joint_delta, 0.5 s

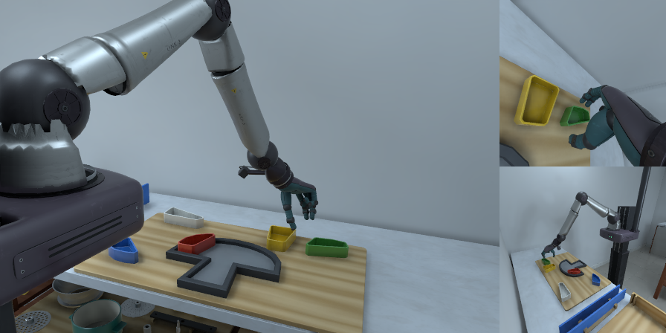R joints 11 64 -5 86 52 -16 -59, 649 -197 109, -3 -32 -95, 97 -24 5, 68, tips 15 6 124, 24 88 126, 6 88 125, -10 41 66, -22 39 59. Torso joints 854. Base. Camera -260 -448 501, 88 40 -25, 42 -91 3

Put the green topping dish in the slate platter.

R620568588407208480462500t500500500m500501500r500500500l501500500
